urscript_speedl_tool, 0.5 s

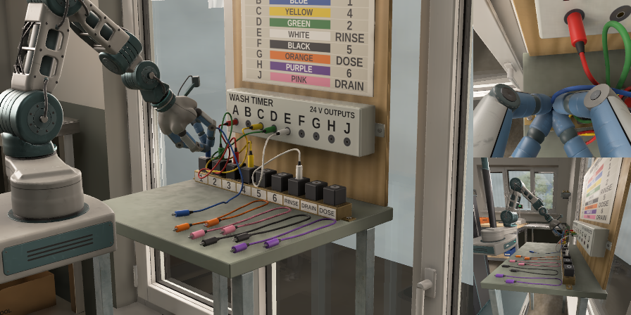R -91 424 1954, 54 74 41, 1 48 -88, 3, tips 0 -13 155, 14 0 155, 0 9 155, -8 0 155. Base. Camera 523, -1 23 97, 100 2 0

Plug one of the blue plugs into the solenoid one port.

speedl(in_tool([-0.002, 0.002, 0.003, 0.00, 0.00, 0.00]), a=5)
rq_move(209)
set_thumb([0.000, -0.057, 0.026])
set_index([0.078, 0.000, 0.042])
set_middle([0.000, 0.084, 0.045])
set_ring([-0.083, 0.000, 0.046])
set_base([0.000, 0.000, 0.000])
